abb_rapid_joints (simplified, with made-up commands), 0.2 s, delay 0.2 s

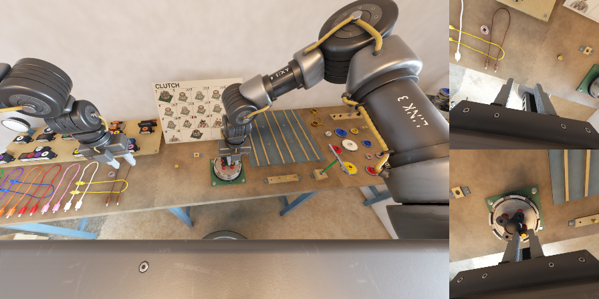R joints 106 0 -122 107 -55 6 9, 441 -34 113, 0 0 -100, 10 -100 0, 19. L joints 118 55 -120 135 -74 6 0, 386 345 194, 0 0 -100, 22 -98 0, 43. Torso joints 758. Base. Head 0 54. Camera 123 0 640, 58 0 -81, 0 -100 0
T_ROB_R: MoveAbsJ [105.9,-0.2,-122.0,107.3,-54.9,6.4,9.3], v10, fine, tool0;
T_ROB_R: g_MoveTo 18.7;
T_ROB_L: MoveAbsJ [117.9,54.5,-119.9,135.2,-74.2,6.4,0.1], v10, fine, tool0;
T_ROB_L: g_MoveTo 42.8;
Set_torso [757.8];
Set_base [0.0,0.0,0.0];
Set_head [-0.1,54.3];

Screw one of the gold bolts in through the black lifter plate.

T_ROB_R: MoveAbsJ [109.9,-2.9,-127.8,108.1,-47.7,7.9,-44.2], v150, fine, tool0;
T_ROB_L: MoveAbsJ [118.0,54.5,-119.9,135.2,-74.2,6.5,0.1], v10, fine, tool0;
